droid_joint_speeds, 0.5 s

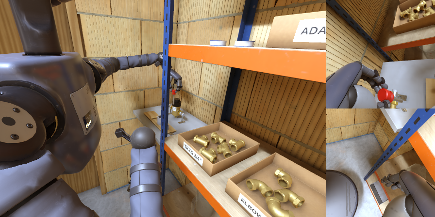R joints 37 23 -72 131 -137 97 -141, 258 1 902, -32 -21 -92, 55 75 -36, 96, tips 15 -12 123, 21 106 124, 4 106 125, -13 107 122, -28 104 102. L joints 54 87 -45 85 110 -68 -38, 487 519 1092, 0 -1 -100, -84 54 0, 17, tips 15 -29 124, 24 -61 126, 6 -61 125, -10 -42 56, -22 -42 51. Torso joints 749. Base. Camera 271 -409 1374, 14 91 -40, 99 -14 3

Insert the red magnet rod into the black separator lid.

[0.00, 0.00, 0.00, 0.01, 0.00, 0.00, 0.00, 0.00, 0.000, 0.000, 0.000, 0.000, 0.000, 0.000, 0.000, 0.000, 0.000, 0.000, 0.000, 0.000, 0.000, 0.000, 0.000, 0.52, -0.41, -0.08, -0.85, -0.25, -0.47, -0.40, 0.98, 0.000, 0.000, 0.000, 0.000, 0.000, 0.000, 0.000, 0.000, 0.000, 0.000, 0.000, 0.000, 0.000, 0.000, 0.000, -0.001, 0.000, 0.000, 0.000]
